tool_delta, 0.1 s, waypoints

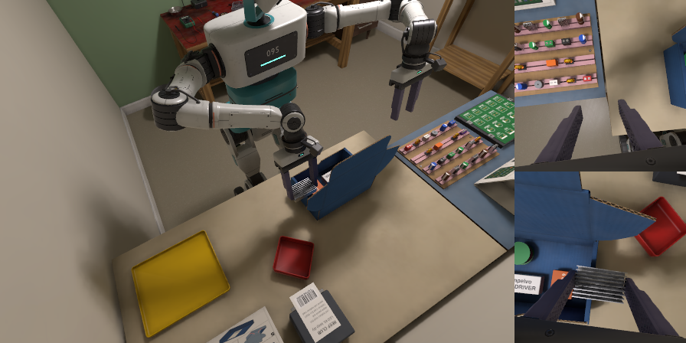R 71 712 441, 12 96 -24, -88 -1 -48, 79. L 438 652 695, 9 98 -15, -87 0 -50, 60. Base. Camera 824, -8 80 59, 99 10 0

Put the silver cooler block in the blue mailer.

R508418506500501503485 L500500500500500499500 B500500500
